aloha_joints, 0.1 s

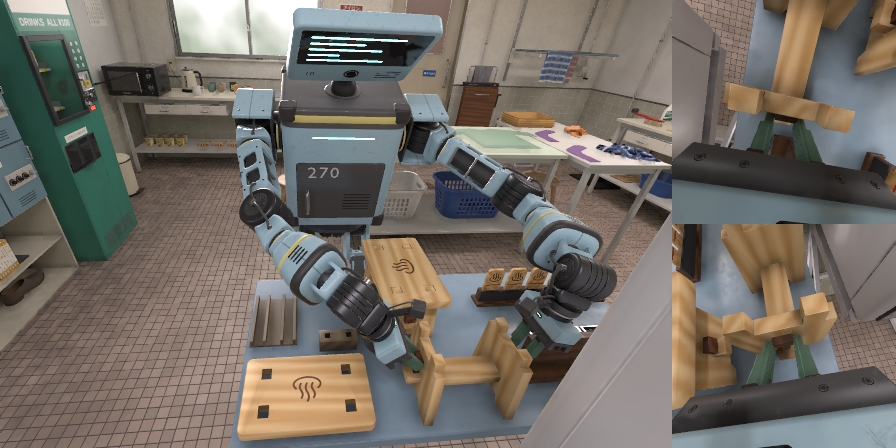R joints 87 -5 -63 37 -91 66 -61, 610 105 117, 0 65 -76, 100 0 0, 27. L joints 88 39 -66 57 -94 86 -75, 608 329 114, 0 -27 -96, -100 0 0, 27. Torso joints 470. Base. Camera 1018 -111 676, -85 10 -51, 9 100 4
[1.529, 0.673, -1.152, 1.002, -1.647, 1.502, -1.307, 0.24, 1.510, -0.090, -1.098, 0.644, -1.595, 1.154, -1.061, 0.24, 0.470, 0.000, 0.000, 0.000]

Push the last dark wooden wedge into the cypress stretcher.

[1.522, 0.670, -1.153, 0.996, -1.649, 1.493, -1.312, 0.00, 1.504, -0.097, -1.098, 0.625, -1.593, 1.147, -1.078, 0.00, 0.470, 0.000, 0.000, 0.000]
